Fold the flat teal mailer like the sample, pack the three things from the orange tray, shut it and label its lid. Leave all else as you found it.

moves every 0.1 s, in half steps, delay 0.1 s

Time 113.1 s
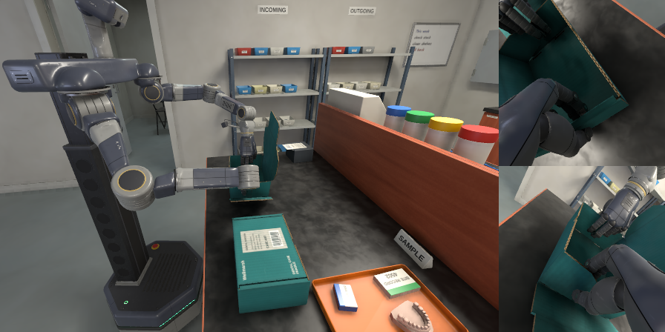C526 R495621435499595532498468595000t515542624i524555625m506555626r490543556l478542551e428574368 L494616492497594535495465593005t515464623i523444624m506444623r490455559l478459551e450543558

L498500506465498496500t501481493i499505498m500505498
L500500506458498496500t501483494i500503499m500502499
L499502508460498497500t501483494i500499501m500499501r500501499
L500508506475498498500m500497501
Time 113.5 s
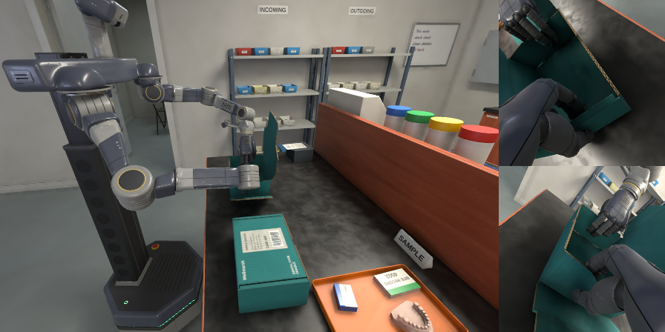C526 R495620435499595532498468595000t515542624i524556625m506555626r490543556l478542551e428574368 L494617492499599517494483598007t515468624i522446623m506446622r489453561l478459551e444549564

L501514503488498497500t500481493i500499500r500501499
L501518498t500482494
L500522500m500502499e496512498
L499530502t499482494i501500500
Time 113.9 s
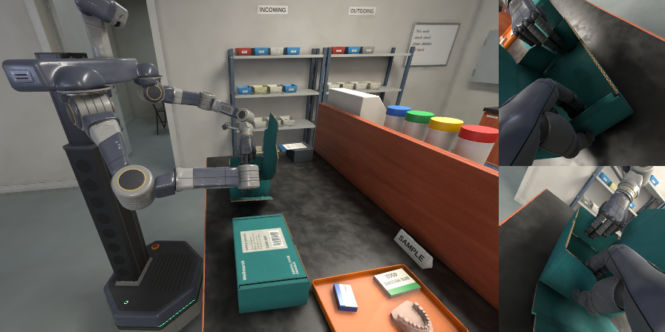C526 R495620435499595532497468595000t515542624i524556625m506555626r490543556l478542551e428574368 L494619492500600507495493600012t515470624i523443624m506443623r489453561l478459551e440555567

L498536504i501499500r500502499
L498530504t502482495i500502500
Li499502499l500500501
hold
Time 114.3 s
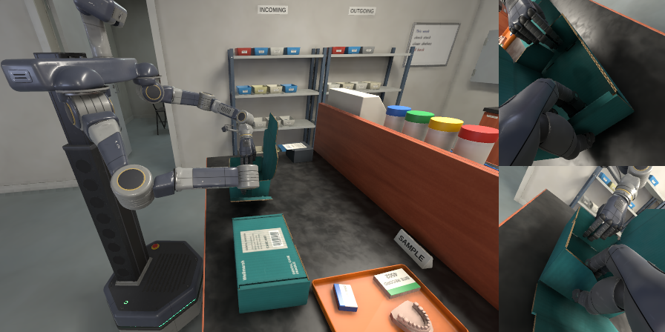C526 R495620435499595532498468595000t515542624i524556625m506555626r490543556l478542551e428574368 L495622492502600507495493600012t515471624i523443624m506445622r489453560l478458549e441555566

hold
Lr500501499
hold
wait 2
L496522505t501484496i500499501m500499501
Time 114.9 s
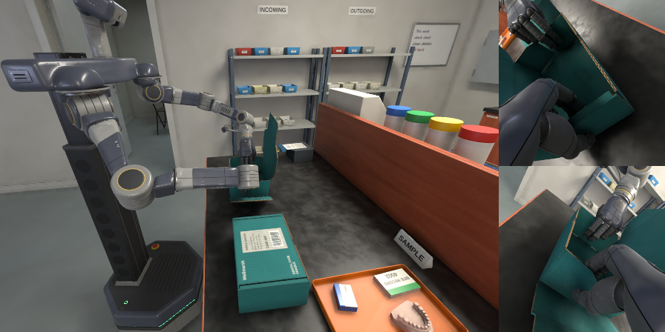C526 R495620435499595532498468595000t515542624i524556625m506555626r490543556l478542551e428574368 L495622492502600508495493600012t515472625i522445623m506445622r489453560l478458549e441556566

L496524505t501486496i500498501m500498501r500502499
Lt501487497m500498501
Lt501487497i501498500m500498500
Lt501488497m500498500
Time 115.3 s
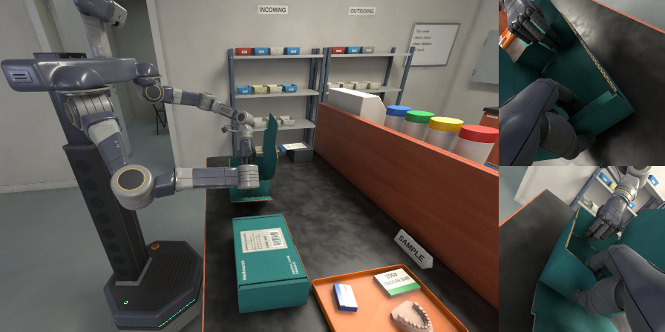C526 R495620435499595532498468595000t515542624i524556625m506555626r490543556l478542551e428574368 L495622491502600507495493600014t515473625i522444624m506443623r489454559l478457548e441556566

L497522507r500501499
Li500499501r500502499
Lt501488498l501501503
hold
Lt501488498m500500501
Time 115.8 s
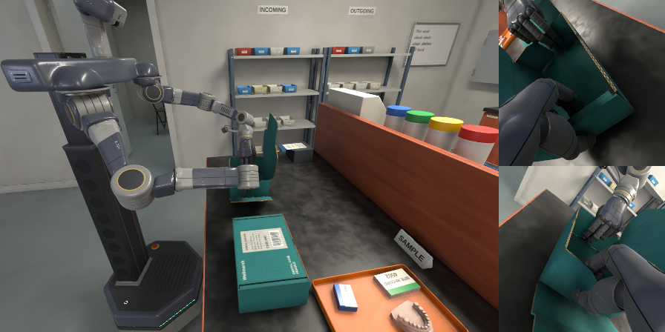C526 R495620435499595532498468595000t515542624i524556625m506555626r490543556l478542551e428574368 L495622491503600507495493600017t515473625i523442624m506442623r489454559l478457548e441556566

L496516505501496507500t500490498i500498500m500498501r500502501
L497510503510496506500t500495498i500495500m500495501r500502502l501502507
L498504499517498507500t500500499i500491501m500491501r501503505l501503509
L497496497517498505500t500501499l500502505
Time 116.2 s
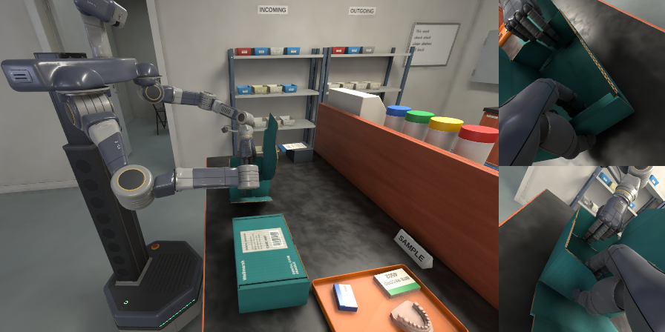C526 R495621435499595532498468595000t515542624i524556625m506555626r490543556l478542551e428574368 L495623491501599512494488599019t515473625i523440624m506439624r489455559l479458551e442554565

L496490494518498503500t500502500r500502504
L497486492518500503500i501498500r500501502l500500502
L497486492519500501500e528466468
L499486493521500502500r500501501
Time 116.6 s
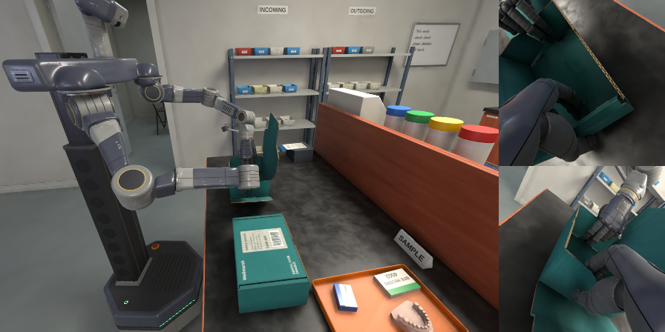C526 R495621435499595532498468595000t515542624i524556625m506555626r490543556l478542551e428574368 L495621491498596527494473596029t515476624i523432626m506432625r490458564l478461557e448548560

L499484493521500502500t500499500l500500502
L499486493522500500500r500501501
L498490495515500500500t500498500
Lr500501501
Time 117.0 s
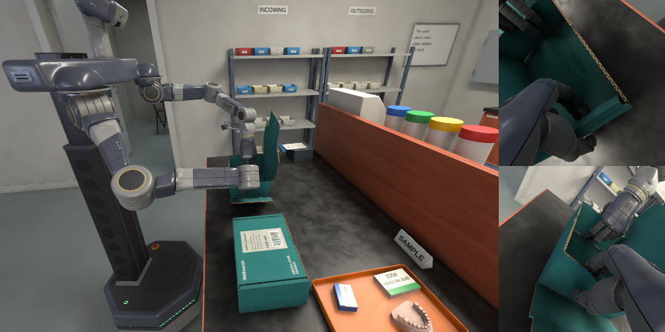C526 R495621435499595532497468595000t515542624i524555625m506555626r490543556l478542551e428574368 L495618490497591542494458591030t515476625i524431625m506432625r490459565l478461559e453541553

Li499500500
Lt500497499
Lt500496499
L497500501t501485497i499507499m500507498r500500498l501500498
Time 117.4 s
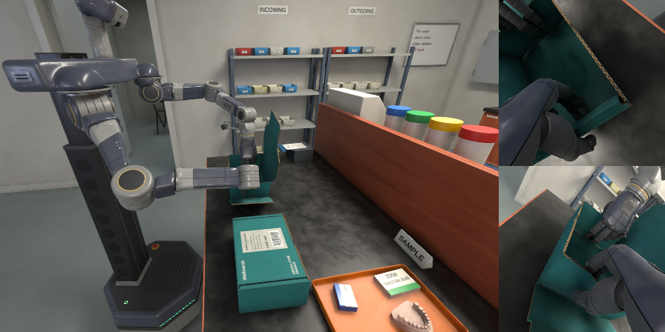C526 R495621435499595532497468595000t515542624i524555625m506555626r490543556l478542551e428574368 L495617490497590544494456590029t515475624i524431625m506432625r490460566l478461560e454540552

L497500503t502475492i499514496m500513495r500500497
L497498503t503470488i498517494m499516493r500500497l501500497
Ri498493498 L498498504t503477490r500500497
L498496504t502477490i499509497m500508497r500500497l501500497
